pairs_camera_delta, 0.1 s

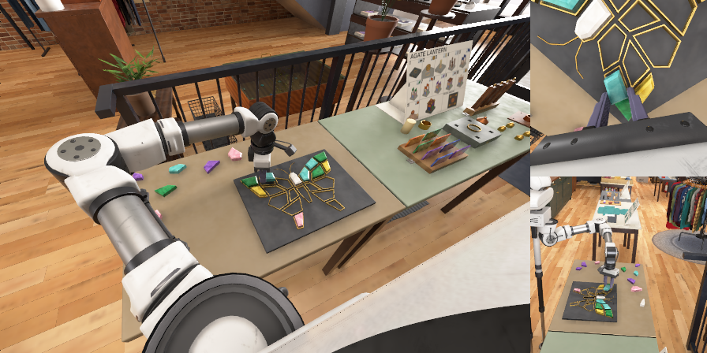R -6 -6 689, 0 65 76, -5 76 -65, 31. Base. Camera 574, 0 -65 -76

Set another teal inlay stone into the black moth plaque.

position x=+0 y=+1 z=+2 rotation rx=+0.0 ry=+0.0 rz=-0.1 grip=-12 | base forward=+0 left=+0 turn_left=+0.0
